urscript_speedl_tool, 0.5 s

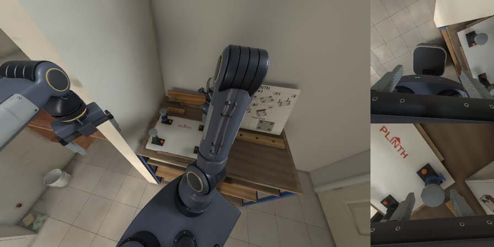R 141 570 495, 0 100 0, 73 0 68, 66. L -285 361 214, 0 100 0, 69 0 73, 110. Base. Head -46 52. Camera 727, 0 79 61, 100 0 0

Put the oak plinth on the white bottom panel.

speedl(in_tool([0.125, -0.008, -0.043, -0.07, -0.02, -1.76]), a=5) # right
rq_move(161) # right
speedl(in_tool([0.001, 0.000, 0.000, 0.00, 0.00, 0.00]), a=5) # left
rq_move(0) # left
set_base([0.000, 0.000, 0.000])
set_head([0.00, 0.00])
